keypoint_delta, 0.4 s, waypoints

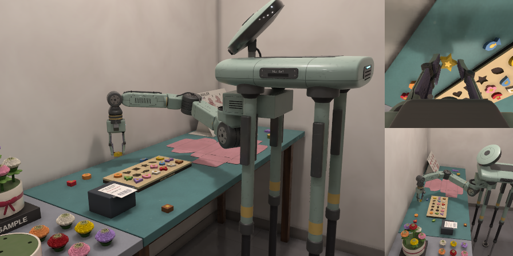R -364 449 1585, -1 100 1, 98 0 21, 39. Base. Camera 1331, 0 22 98, 100 2 0

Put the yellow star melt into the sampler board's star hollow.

R602494453504501507497501491 B500500500
